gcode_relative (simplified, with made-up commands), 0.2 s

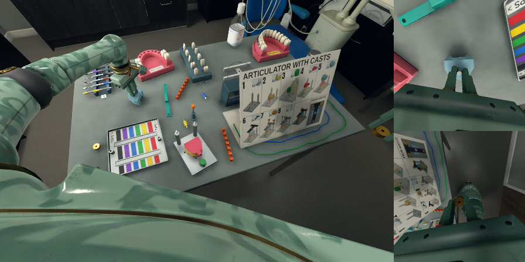R 364 -316 310, 0 0 -100, -77 -64 0, 23. L 524 427 56, -1 1 -100, -99 16 2, 14. Base. Head 15 60. Camera 102 17 592, 48 13 -87, 26 -97 0

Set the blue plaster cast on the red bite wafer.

T1 G91 G1 X0.0 Y0.0 Z0.0 A0.0 B0.0 C0.0 S15.5
T2 G91 G1 X-0.1 Y0.3 Z16.0 A0.0 B0.0 C0.0 S8.8
